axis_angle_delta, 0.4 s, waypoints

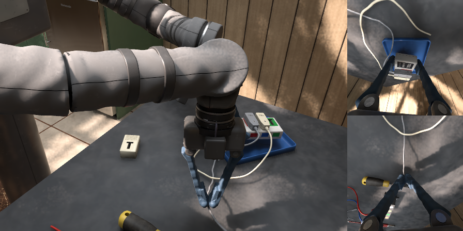R 651 -87 70, 6 -15 -99, 93 37 0, 0. L 638 164 65, 35 22 -91, -54 84 0, 59. Camera 753 -475 535, -34 75 -57, 91 42 1

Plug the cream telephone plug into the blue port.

right position: -3.4 -3.3 0.3; rotation: -0.01 0.01 -1.00 21.3; gripper: 0.0
left position: 0.0 -0.3 0.1; rotation: 0.65 -0.71 0.26 0.1; gripper: 4.9
